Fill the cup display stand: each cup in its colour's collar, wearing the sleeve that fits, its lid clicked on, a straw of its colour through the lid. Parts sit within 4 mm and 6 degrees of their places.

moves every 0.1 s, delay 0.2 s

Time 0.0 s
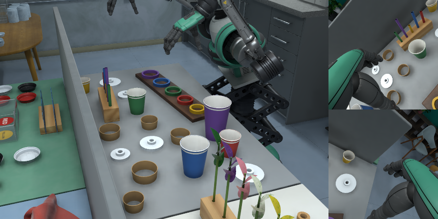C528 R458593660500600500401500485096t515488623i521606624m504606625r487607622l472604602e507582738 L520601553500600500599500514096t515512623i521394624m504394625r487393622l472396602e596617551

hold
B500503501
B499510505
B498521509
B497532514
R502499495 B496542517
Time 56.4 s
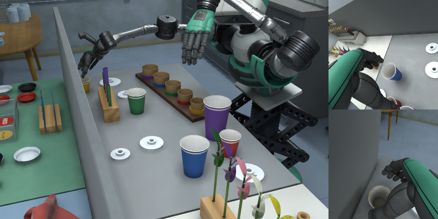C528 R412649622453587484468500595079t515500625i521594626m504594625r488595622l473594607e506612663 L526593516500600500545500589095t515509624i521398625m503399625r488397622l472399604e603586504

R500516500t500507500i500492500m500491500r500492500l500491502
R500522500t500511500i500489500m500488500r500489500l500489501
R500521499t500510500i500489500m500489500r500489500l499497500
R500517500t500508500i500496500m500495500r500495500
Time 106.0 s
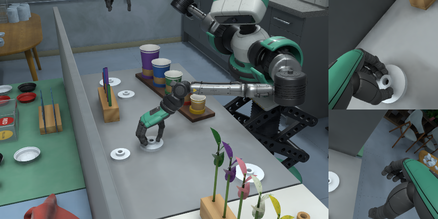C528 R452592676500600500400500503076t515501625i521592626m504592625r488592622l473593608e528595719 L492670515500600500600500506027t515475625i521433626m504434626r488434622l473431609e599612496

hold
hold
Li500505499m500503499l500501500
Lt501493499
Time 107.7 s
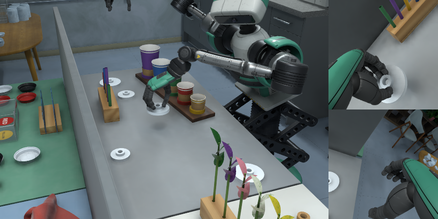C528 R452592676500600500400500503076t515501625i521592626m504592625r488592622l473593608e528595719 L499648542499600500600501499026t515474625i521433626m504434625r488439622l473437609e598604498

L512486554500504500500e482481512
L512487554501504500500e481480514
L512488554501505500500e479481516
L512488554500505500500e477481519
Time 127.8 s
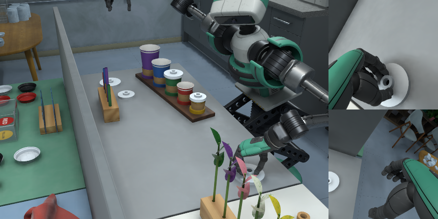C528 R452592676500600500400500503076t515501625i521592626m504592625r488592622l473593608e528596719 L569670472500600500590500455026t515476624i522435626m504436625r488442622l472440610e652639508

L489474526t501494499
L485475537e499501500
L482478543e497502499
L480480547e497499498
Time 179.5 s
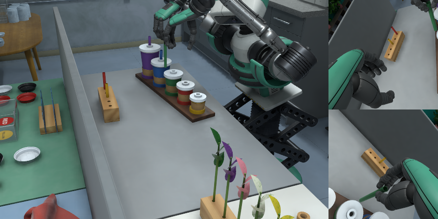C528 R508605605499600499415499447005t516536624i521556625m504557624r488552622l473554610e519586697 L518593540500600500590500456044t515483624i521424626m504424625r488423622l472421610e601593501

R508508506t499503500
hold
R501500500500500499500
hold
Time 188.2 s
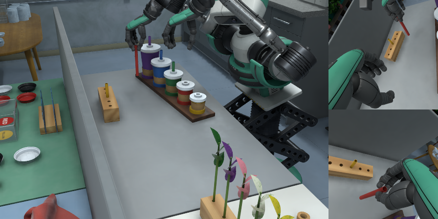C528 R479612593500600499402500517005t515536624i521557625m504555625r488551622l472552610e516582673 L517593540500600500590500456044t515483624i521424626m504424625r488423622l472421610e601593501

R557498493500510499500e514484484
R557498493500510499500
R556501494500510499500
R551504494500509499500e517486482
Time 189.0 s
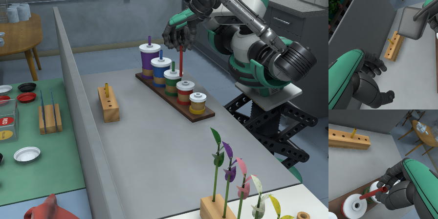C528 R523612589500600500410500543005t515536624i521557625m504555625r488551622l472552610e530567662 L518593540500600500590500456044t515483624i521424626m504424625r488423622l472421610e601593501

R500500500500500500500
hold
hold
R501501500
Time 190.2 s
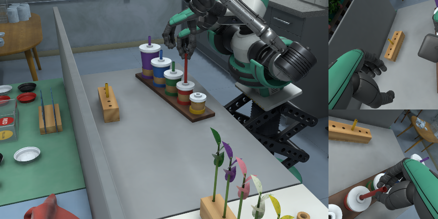C528 R526620588500600500411500545005t515536624i521557625m504555625r488551622l472552610e529568660 L518593540500600500590500456044t515483624i521424626m504424625r488423622l472421610e601593501

hold
hold
R500507500
R501514500501500500500
R501521499
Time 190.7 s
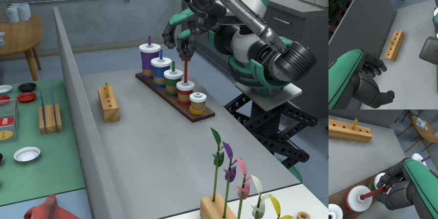C528 R526621588500600500411500545005t515536624i521557625m504555625r488551622l472552610e529568660 L518593540500600500590500456044t515483624i521424626m504424625r488423622l472421610e601593501

R501523499501500500500
R501525499501500501500
R501523500
R501520500e498503495
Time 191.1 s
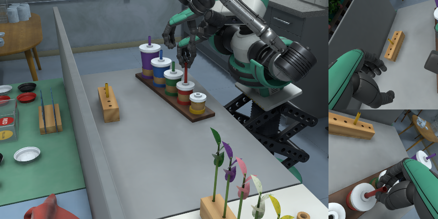C528 R526630588500600501411500545005t515536624i521557625m504555625r488551622l472552610e528571658 L518593540500600500590500456044t515483624i521424626m504424625r488423622l472421610e601593501

R500516500e499502497
R500512500
R500508500
R500503500
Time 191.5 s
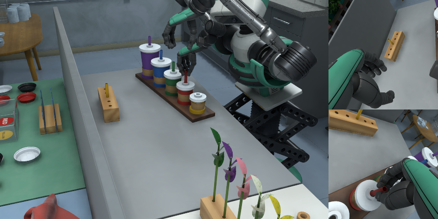C528 R527638588499600501411499545005t515536624i521557625m504555625r488551622l472552610e527572655 L518593540500600500590500456044t515483624i521424626m504424625r488423622l472421610e601593501

hold
hold
hold
hold
R500501500t500502500i500499500m500499500 L504498489
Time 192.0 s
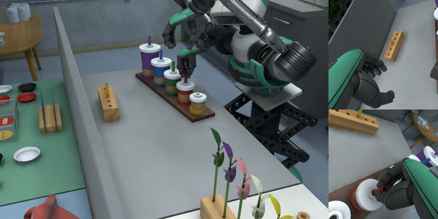C528 R527640588499600501411499545005t515536624i521557625m504555625r488551622l472552610e526573655 L518593540500600500590500456044t515483624i521424626m504424625r488423622l472421610e601593501

Rt499500500i500499500m500499500 L508496476
R500501500t500499500i500501500m500501500r500501500l500501500 L513493463e513505496
Rt500498500i500502500m500502500r500502500l500502500 L516492456e514505496
R500499500t500498500i500503500m500503500r500503500l500503500 L517492452e514504497
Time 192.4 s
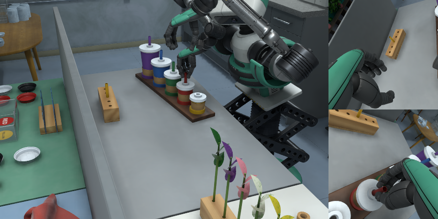C528 R526640588499600501411499545006t515535625i521557626m504555626r488551622l472553610e526573655 L520592534500600500590500456044t515483624i521424626m504424625r488423622l472421610e603594500

R500497500t500497500i500503500m500504500r500504500l500504500 L516494452e510505497
R497491498500499500500t500492500i500508500m500510500r500511500l500511500 L515498456
R493484495500498500500t500491500i500509500m500511500r500516500l500515500 L513502463
R481482488500496500500r500513500 L509509475
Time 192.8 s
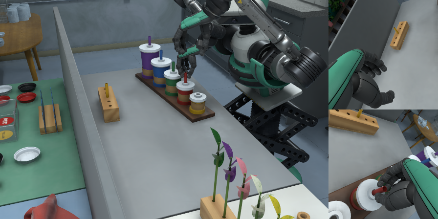C528 R526639588499600502411499545012t515533624i521560625m504559626r488554622l472556610e526573655 L526590514499600501590501456044t515483624i521424626m504424625r488423622l472421610e608597499

R469483480500494500500r500508500l501508499 L505511485
R458487475500492499500 L501508494
R451491475500491500500
R447495478499490500500
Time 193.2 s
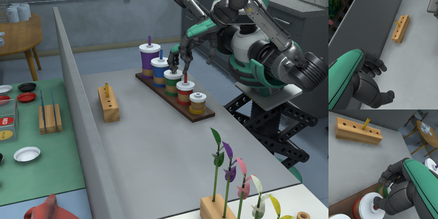C528 R517632582500600502408499539029t515525624i521568625m504569626r488569622l473571609e526573655 L530593505500600500590501456044t515483624i521424626m504424625r488423622l472421610e611600497

R445497481499489500500
R444499486499489500500e493511497
R443500490499489501500
R442501496499489501500
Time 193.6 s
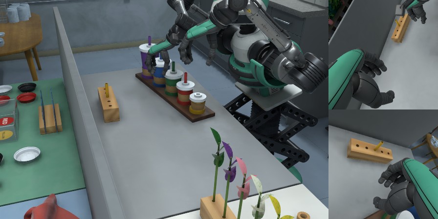C528 R495630573501600502403500525029t515524624i521569625m504569626r488570622l473572609e523578652 L529593505500600500590500456044t515483624i521424626m504424625r488423622l472421610e611600497

R441501500499489501500
R442503506499489500500
R443505510499490500500
R446507514499490501500
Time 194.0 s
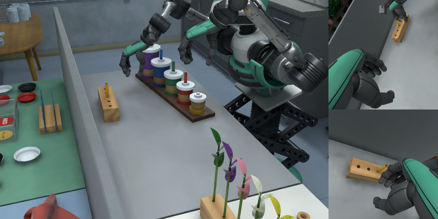C528 R471631571501600501400500510029t515524624i521569625m504569626r488570622l473572609e519584652 L529593505500600500590500456044t515483624i521424626m504424625r488423622l472421610e611600497

R451509515499491501500
R463511514499494501500
R476513510499496500500
R489509505 L501500500
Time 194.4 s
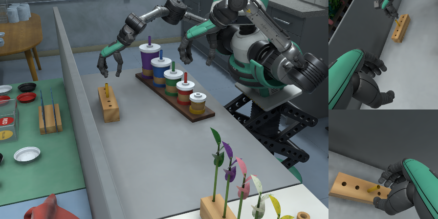C528 R450634577501600501400501497030t515524624i521569625m504569626r488570622l473572609e514591654 L529593505500600500590500456044t515483624i521424626m504424625r488423622l472421610e611600497

hold
hold
hold
hold
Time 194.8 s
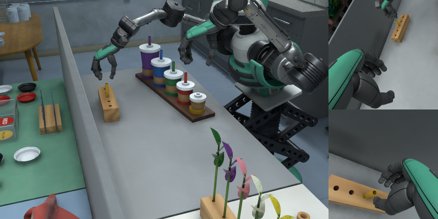C528 R446637579501600500400501494030t515524624i521569625m504569626r488570622l473572609e513594655 L529593505500600500590500456044t515483624i521424626m504424625r488423622l472421610e611601497

hold
R500507500t500506500i500495500m500494500r500495500l500495500
R500515500
R500522500t500506500i500495500m500494500r500495500l500495500
R500521500t500505500i500494500m500494500r500495500l500496500
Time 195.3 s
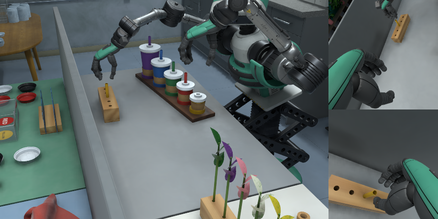C528 R446637579500600500400500494028t515525625i521568626m504568626r488569622l473571609e513594655 L529593505500600500590500456044t515483624i521424626m504424625r488423622l472421610e611601497

R500516500t500504500i500495500m500494500r500495500l500496500
R500509500t500504500i500494500m500494500r500495500l500496500
R500504500t500505500i499495500r500495500l500496500
Rt500501499i499499499m500499499r500496500l500495500
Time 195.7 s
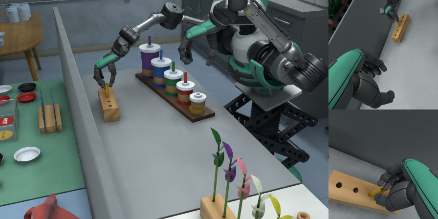C528 R446646578501600500400501494013t515532625i522560626m504560626r488562622l473565609e511597656 L529594505500600500590500456044t515483624i521424626m504424625r488423622l472421610e611601497

Rt500505499i500497499m500498499
Rr500493500l500492500
R501498500t500504499
R501489501
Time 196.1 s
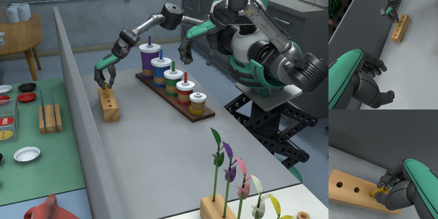C528 R446647578500600500400500494007t515535624i521557625m504556625r488557622l473559609e511598656 L529593505500600500590500456044t515483624i521424626m504424625r488423622l472421610e611601497

R501478501m500497499l500498500
R501466501500500501500r500499500
R502460500
R505462499500498500500
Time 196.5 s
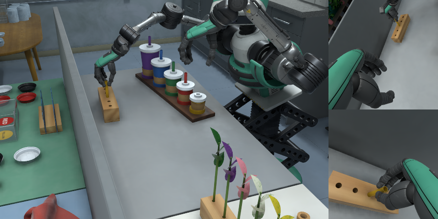C528 R446643579500600500400500494004t515536624i521556625m504556625r487551622l472553609e512596656 L529594505500600500590500456044t515483624i521424626m504424625r488423622l472421610e611601497

R511469498500496500500
R523474497500492500500
R536477497500488500500e505480519
R546481496500485500500
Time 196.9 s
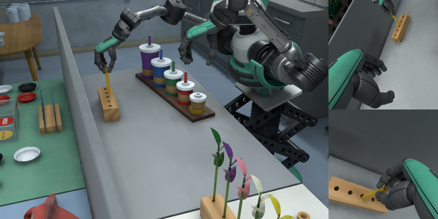C528 R448628578500600500400500492004t516536624i521556625m503555625r487550622l472552609e514591655 L529593505500600500590500456044t515483624i521424626m504424625r488423622l472421610e611601497

R552485495500484499500
R554491494500483499500
R555493494500482499500
R555495494500481499500
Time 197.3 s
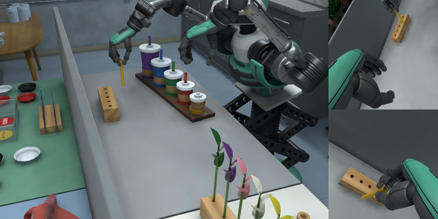C528 R465620576499600500404499472004t516536624i521556625m503555625r487550622l472552609e516584665 L530593505500600500590500456044t515483624i521424626m504424625r488423622l472421610e611600497

R555495494500482499500
R555497494500482499500
R555499494500482500500
R555500494500482500500e504494505
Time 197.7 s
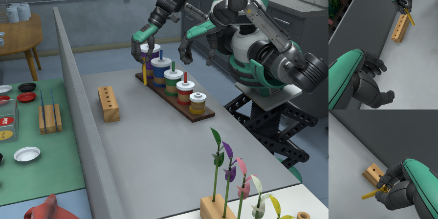C528 R488618574500600500414500449004t516536624i521556625m503555625r487550622l472552609e517581672 L529594505500600500590500456044t515483624i521424626m504424625r488423622l472421610e611600497

R556500494501482499500
R556500494500482499500
R555502494500482499500
R552504495500482499500
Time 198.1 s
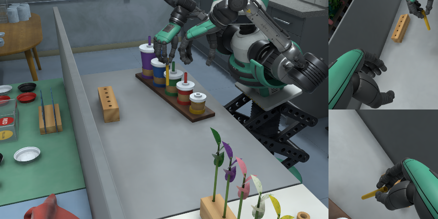C528 R511618571499600500430499429004t516536624i521556625m503555625r487550622l472552609e519579674 L529593505500600500590500456044t515483624i521424626m504424625r488423622l472421610e611600497

R547506495500484499500
R535509496500488499500
R523511498500493499500e501499496
R511508499
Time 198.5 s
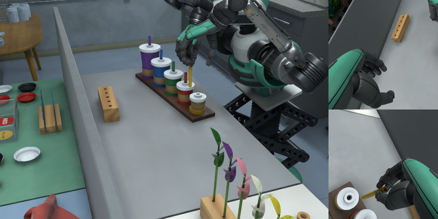C528 R532619569499600500449500414004t516536624i521556625m503555625r487550622l472552609e518579672 L529594505500600500590500456044t515483624i521424626m504424625r488423622l472421610e611600497

R504503500500499500500
R500500500
Rt498503499
hold
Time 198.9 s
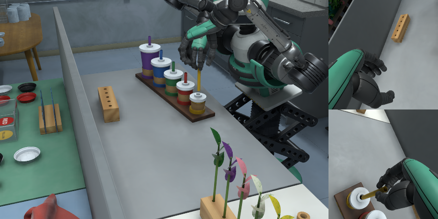C528 R538623568500600500455500411004t516536624i521556625m503555625r487550622l472552609e519579671 L529593505500600500590500456044t515483624i521424626m504424625r488423622l472421610e611600497

hold
R500500499
R499502498
R499503498
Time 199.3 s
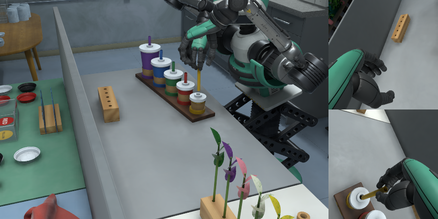C528 R538623568500600500455500411004t515536624i521556625m503555625r487550622l472552609e519579671 L529593505500600500590500456044t515483624i521424626m504424625r488423622l472421610e611600497

R499503498
R500505499
R500509500
R500512501
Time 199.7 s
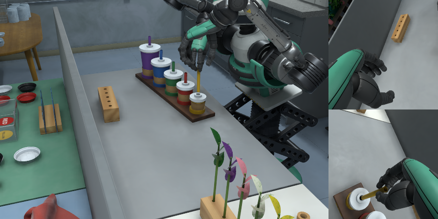C528 R538624568500600500455500411004t515536624i521556625m503555625r487550622l472552609e518579670 L529594505500600500590500456044t515483624i521424626m504424625r488423622l472421610e611600497

R500513501
R500509501
hold
R501500500t500503499m501498499
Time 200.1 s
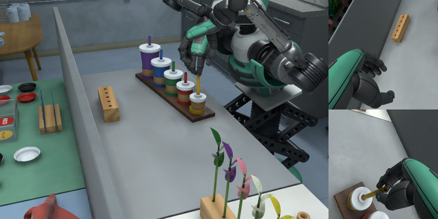C528 R538628568500600500455500411004t515536624i521556625m503555625r487550622l472552609e518580670 L529593505500600500590500456044t515483624i521424626m504424625r488423622l472421610e611600497

hold
R501501500
R501507501499500501500
R502514502498500501500
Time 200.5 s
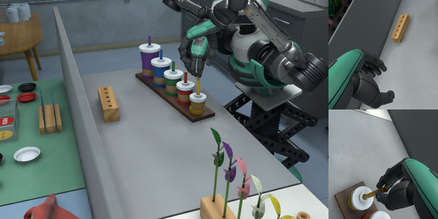C528 R538629568500600500455500411004t515536624i521556625m504555625r487550622l472552609e517581670 L529593505500600500590500456044t515483624i521424626m504424625r488423622l472421610e611600497

R502520502498500502500
R503523502498500502500
R502522501498499502500
R501518501
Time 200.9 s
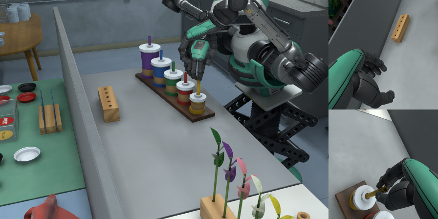C528 R538634568498600498455498411004t515536624i521556625m504556625r487550622l472552609e517582670 L529593505500600500590500456044t515483624i521424626m504424625r488423622l472421610e611600497

R500513501
R501509500
Re501498499
hold
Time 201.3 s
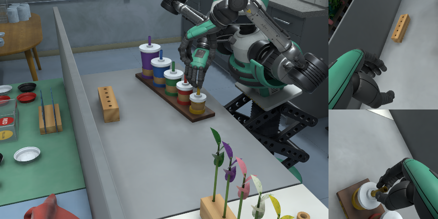C528 R539642568497600497456495410004t515536624i521556625m504556625r487550622l472552609e515584670 L529593505500600500590500456044t515483624i521424626m504424625r488423622l472421610e611600497

hold
hold
R499500500t500503500
R499501500t500501500i500499500m500499500
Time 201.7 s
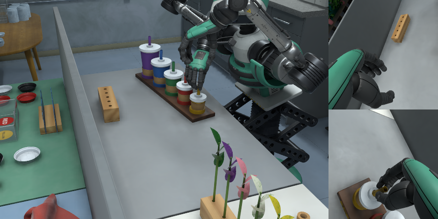C528 R539643568496600497456495410004t515536624i521556625m504556625r487550622l472552609e516584670 L529593505500600500590500456044t515483624i521424626m504424625r488423622l472421610e611600497

Rt500499500i500501500m500501500
R500500501r500502500l500502500
R500499501t500498500i500503500m500502500r500503500l500503500
R500497500t500497500i500503500m500503500r500504500l500504500
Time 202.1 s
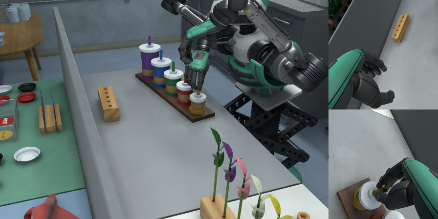C528 R538644568496600497456495410005t515535624i522556625m504556626r487550622l472552609e515584670 L529594505500600500590500456044t515483624i521424626m504424625r488423622l472421610e611600497

R500490500t500495500i500506500m500507500r500506500l500506500
R500482500t500490500i500511500m500512500r500516500l500512500
R500471500501501499500t500485500i500515500m500513500r500521500l501516501
R500464500t500482500i500518500m500514500r500522500l500522500
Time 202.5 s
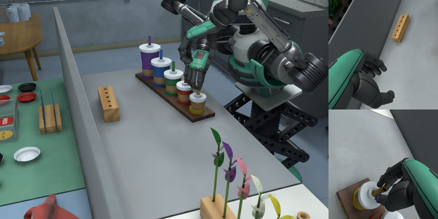C528 R538642568497600497456496410012t515532624i522560625m504560625r487554622l472557609e516584670 L529594505500600500590500456044t515483624i521424626m504424625r488423622l472421610e611600497

R500460500502500498500t500481500i500518500m500515500r500515500l498522500
R500461500502499498500t500485500i499516500m500517500r500516500l500516499
R500468500502500498500
R500477500l502502500e506492499
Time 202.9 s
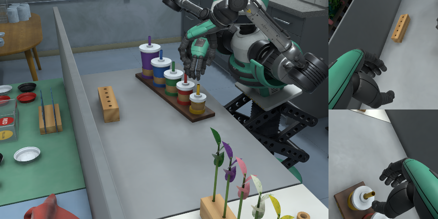C528 R538629568498600498455497411050t515513624i522580625m504577626r487579622l472581610e518580671 L529593505500600500590500456044t515483624i521424626m504424625r488423622l472421610e611600497

R500487500i500501500
Rl500501500
Rl500502499
hold
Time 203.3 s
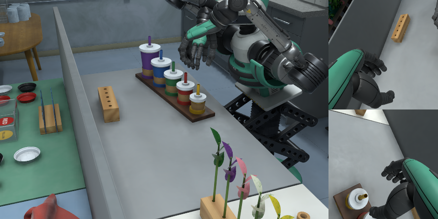C528 R538618568500600500455500411070t515504624i521589625m504589625r487590622l473589609e520578671 L529594505500600500590500456044t515483624i521424626m504424625r488423622l472421610e611600497

hold
hold
Rl499504499
hold
hold
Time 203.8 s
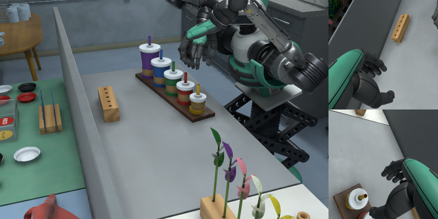C528 R538618568500600500455500411070t515504624i521589625m504589625r487590622l473588610e520578671 L529593505500600500590500456044t515483624i521424626m504424625r488423622l472421610e611600497

hold
hold
hold
hold
